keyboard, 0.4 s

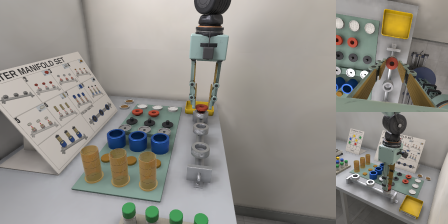R 135 278 683, 0 100 0, 99 0 -14, 47. Camera 389, 1 43 90, 100 -2 0

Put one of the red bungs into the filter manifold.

> f10 x5
